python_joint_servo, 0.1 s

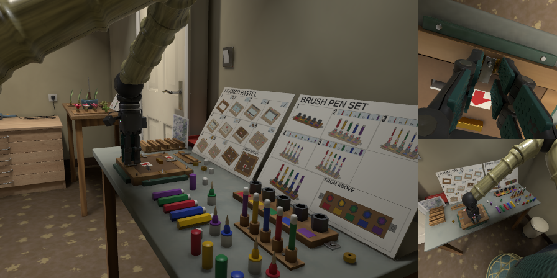R joints 123 20 57 118 -70 -59 -85, 581 45 854, 0 1 -100, 19 98 1, 22. Torso joints 522. Camera 161 -872 1124, 61 76 -21, 78 -62 2
arm.servo_j([2.141, 0.343, 0.989, 2.067, -1.214, -1.023, -1.488])
arm.gripper.move(0.022)
torso.move(0.522)

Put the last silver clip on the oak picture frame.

arm.servo_j([2.143, 0.338, 1.011, 2.002, -1.170, -1.064, -1.547])
